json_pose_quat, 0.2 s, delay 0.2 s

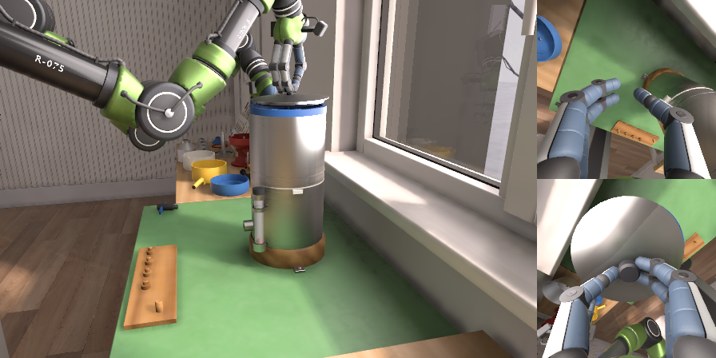R 668 7 393, -1 0 -100, -69 -72 1, 20, tips 0 -18 144, 12 20 146, -12 19 146. L 655 212 263, 8 -3 -100, 48 -88 6, 18, tips 0 18 145, 12 -17 146, -12 -17 146. Base. Camera 450 -850 452, 18 94 -29, 98 -19 -1
{"right": {"position": [0.668, 0.007, 0.393], "rotation": [0.003, 0.927, -0.375, -0.002], "gripper": 0.020, "thumb": [0.000, -0.018, 0.144], "index": [0.012, 0.020, 0.146], "middle": [-0.012, 0.019, 0.146]}, "left": {"position": [0.655, 0.212, 0.263], "rotation": [0.023, 0.968, 0.247, 0.035], "gripper": 0.018, "thumb": [0.000, 0.018, 0.145], "index": [0.012, -0.017, 0.146], "middle": [-0.012, -0.017, 0.146]}, "base": [0.000, 0.000, 0.000]}

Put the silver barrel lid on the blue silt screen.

{"right": {"position": [0.662, 0.001, 0.390], "rotation": [0.013, 0.927, -0.375, -0.007], "gripper": 0.005, "thumb": [0.000, 0.001, 0.137], "index": [0.012, 0.003, 0.140], "middle": [-0.012, 0.004, 0.141]}, "left": {"gripper": 0.019}}
